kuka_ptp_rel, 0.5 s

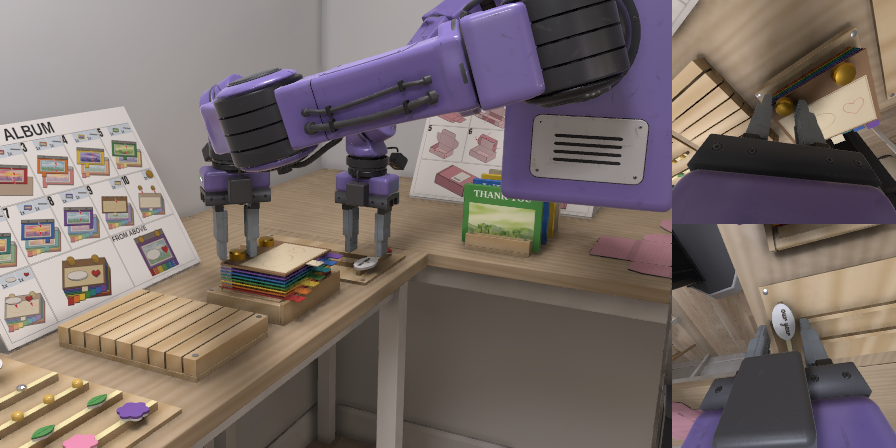R joints 112 47 38 119 -76 -61 -2, 409 -219 19, 0 0 -100, 99 -11 0, 45. L joints 72 8 96 69 -74 -105 -136, 541 -15 57, 0 0 -100, -76 -65 0, 33. Torso joints 811. Base. Camera -8 974 400, 35 -90 -26, -93 -37 1

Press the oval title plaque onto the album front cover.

R: PTP_REL {A1 -2.42, A2 -1.32, A3 -0.24, A4 -1.56, A5 -2.07, A6 2.04, A7 0.25}
L: PTP_REL {A1 3.30, A2 0.32, A3 -4.81, A4 0.21, A5 2.72, A6 3.91, A7 61.99}
